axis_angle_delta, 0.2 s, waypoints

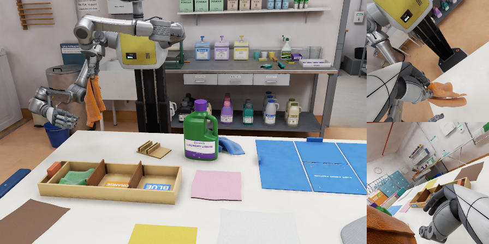R 649 -199 186, -25 92 -31, 97 26 0, 34, tips 15 26 134, 25 76 135, 6 76 135, -11 76 132. L 577 -111 382, 28 -13 -95, 96 9 27, 1, tips 20 -57 132, 25 -74 135, 6 -75 134, -11 -71 131. Base. Camera 1935 547 746, -91 -14 -40, -14 99 -4

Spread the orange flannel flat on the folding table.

right position: 0.0 0.0 0.0; gripper: 3.4; thumb: 0.0 0.0 0.0; index: 0.0 -0.1 0.0; ring: 0.0 0.0 -0.1
left position: -0.2 0.6 0.0; rotation: -0.97 -0.24 0.00 6.0; gripper: 0.0; thumb: 0.1 -1.4 -0.7; index: -0.1 1.3 -0.3; middle: 0.0 0.1 0.0
base: 0.0 0.0 0.0
